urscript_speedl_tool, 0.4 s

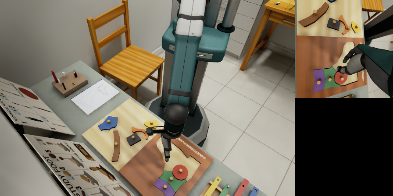R 76 738 349, 3 80 -60, -4 60 80, 1, tips 18 35 125, 19 59 108, 6 43 74. Base. Camera 814, 0 75 66, 100 0 0

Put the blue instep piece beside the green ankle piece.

speedl(in_tool([0.170, 0.110, -0.085, 0.00, 0.23, 0.30]), a=5)
rq_move(253)
set_thumb([0.000, 0.000, 0.000])
set_index([0.000, 0.000, 0.000])
set_middle([0.000, 0.000, 0.000])
set_base([0.000, 0.000, 0.000])
